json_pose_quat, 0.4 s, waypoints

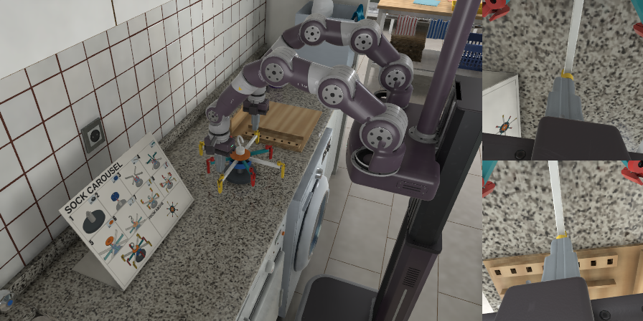R 539 -159 138, 0 0 -100, 100 5 0, 0. L 554 148 141, 0 -1 -100, -100 9 0, 0. Base. Camera 82 1124 971, 30 -75 -59, -93 -38 0
{"right": {"position": [0.539, -0.159, 0.138], "rotation": [0.000, 0.688, 0.726, 0.000], "gripper": 0.000}, "left": {"position": [0.554, 0.148, 0.141], "rotation": [0.002, 0.674, -0.739, 0.002], "gripper": 0.000}, "base": [0.000, 0.000, 0.000]}

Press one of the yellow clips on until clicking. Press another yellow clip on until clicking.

{"right": {"position": [0.537, -0.163, 0.118], "rotation": [-0.004, 0.688, 0.726, 0.002]}, "left": {"position": [0.547, 0.152, 0.118], "rotation": [-0.003, 0.677, -0.736, -0.001]}, "base": [0.000, 0.000, -0.001]}
